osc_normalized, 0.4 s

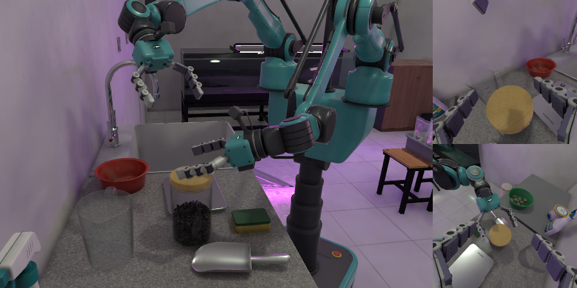R 776 -63 345, 20 72 -67, 97 -26 0, 116. L 795 -24 210, 40 -85 -34, -91 -42 0, 116. Camera 1319 446 540, -75 -55 -38, -59 80 1

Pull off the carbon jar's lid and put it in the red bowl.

[0.000, 0.000, 0.000, 0.000, 0.000, 0.000, -1.00, 0.012, 0.006, -0.023, -0.001, -0.007, 0.243, -1.00]
